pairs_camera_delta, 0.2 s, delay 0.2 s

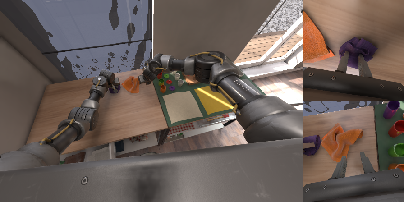R -56 -149 812, -25 4 97, 91 -33 25, 37. L -303 -113 892, -10 21 97, -95 27 -15, 26. Base. Head -6 57. Camera 1437, 0 -54 -84

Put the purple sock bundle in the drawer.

R: position x=+0 y=+0 z=+0 | L: position x=-7 y=+35 z=-22 rotation rx=-1.9 ry=-1.3 rz=-7.2 grip=+1 | base forward=+0 left=+0 turn_left=+0.0
